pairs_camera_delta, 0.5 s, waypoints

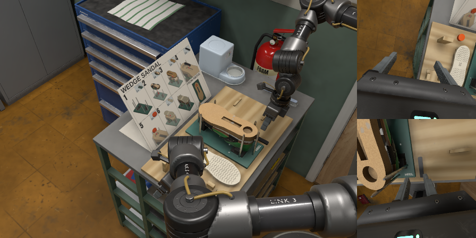R 339 20 1289, -18 69 70, 53 -53 66, 34. L -33 205 1065, -30 43 85, 62 -58 52, 98. Base. Camera 1096, 0 -67 -74

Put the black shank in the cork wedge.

R: position x=+3 y=+11 z=+12 rotation rx=+0.1 ry=+2.9 rz=+3.5 | L: position x=+0 y=+0 z=+0 | base forward=+0 left=+0 turn_left=+0.0
